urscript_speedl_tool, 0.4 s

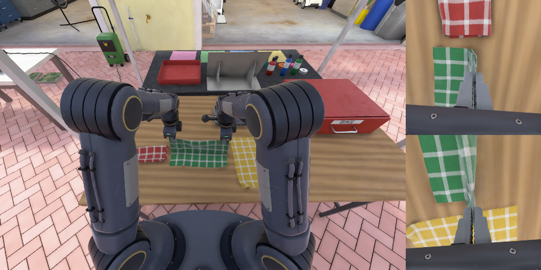R 103 581 425, 5 100 0, 4 0 100, 3. L -142 581 436, -6 100 0, 5 0 100, 2. Base. Head 0 52. Camera 693, 0 78 62, 100 0 0

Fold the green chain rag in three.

speedl(in_tool([0.001, 0.009, 0.011, 0.00, 0.00, 0.00]), a=5) # right
rq_move(245) # right
speedl(in_tool([0.000, 0.008, 0.009, 0.00, 0.00, 0.00]), a=5) # left
rq_move(255) # left
set_base([0.000, 0.000, 0.000])
set_head([0.00, 0.00])
